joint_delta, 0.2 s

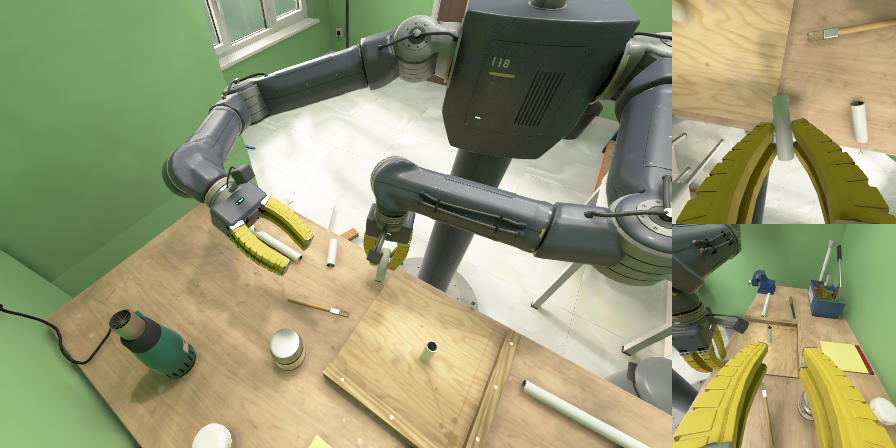R joints 49 68 -42 97 -66 73 -84, 581 -335 255, 24 89 -38, 97 -26 0, 43. L joints 84 -8 -95 95 -131 105 -109, 431 -199 83, 2 0 -100, 1 -100 0, 19. Camera 839 -155 694, -60 -24 -77, -32 95 -4

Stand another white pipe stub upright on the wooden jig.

R500500500500499500500499 L473541555460581522504481
